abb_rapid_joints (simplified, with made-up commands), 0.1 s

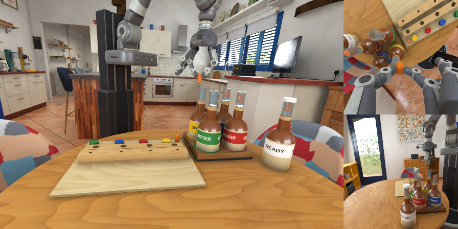R joints -8 29 -12 107 -8 54 143, 573 -24 341, -3 -1 -100, -97 -25 3, 16, tips 0 -23 175, 30 95 176, 0 16 178, -30 108 171. Torso joints 887. Camera 936 -707 348, -58 77 -26, 79 61 5
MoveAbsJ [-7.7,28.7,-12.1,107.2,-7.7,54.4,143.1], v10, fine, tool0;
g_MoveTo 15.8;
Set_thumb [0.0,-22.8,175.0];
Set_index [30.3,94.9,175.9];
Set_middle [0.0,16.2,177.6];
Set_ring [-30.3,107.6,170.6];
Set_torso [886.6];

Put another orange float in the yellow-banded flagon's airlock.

MoveAbsJ [-9.0,30.0,-11.7,104.7,-7.7,55.9,144.2], v200, fine, tool0;
g_MoveTo 0.9;
Set_thumb [0.0,-16.3,172.7];
Set_index [30.3,94.2,176.2];
Set_middle [0.0,6.1,174.3];
Set_ring [-30.3,108.3,169.6];
